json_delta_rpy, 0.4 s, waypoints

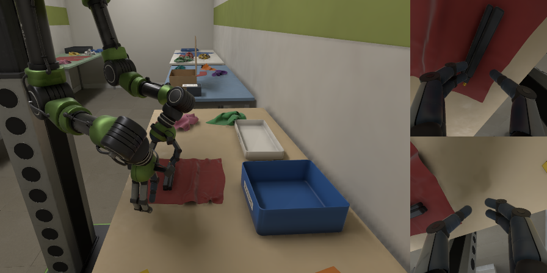R 331 -359 71, 0 0 -100, -30 -95 0, 23, tips 0 -21 146, 12 19 147, -12 20 147. L 353 -108 58, 0 0 -100, -95 -31 0, 39, tips 0 29 145, 12 -28 146, -12 -28 146. Base. Camera 455 -946 524, 5 91 -40, 100 -5 0

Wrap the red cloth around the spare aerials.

{"right": {"position": {"x": -23.8, "y": 53.3, "z": -3.4}, "rotation": {"roll": -0.1, "pitch": 0.2, "yaw": 7.4}, "thumb": {"thumb_x": 0.0, "thumb_y": -0.1, "thumb_z": 0.0}, "index": {"index_x": 0.0, "index_y": -0.8, "index_z": 0.0}, "middle": {"middle_x": 0.0, "middle_y": 0.1, "middle_z": -0.1}}, "left": {"position": {"x": -24.5, "y": 49.3, "z": 9.1}, "rotation": {"roll": -0.1, "pitch": 0.1, "yaw": 29.2}, "thumb": {"thumb_x": 0.0, "thumb_y": -0.1, "thumb_z": 0.0}, "index": {"index_x": 0.0, "index_y": -0.2, "index_z": 0.0}, "middle": {"middle_x": 0.0, "middle_y": 0.3, "middle_z": -0.1}}, "base": {"forward": -0.1, "left": 0.1, "turn_left": 0.0}}
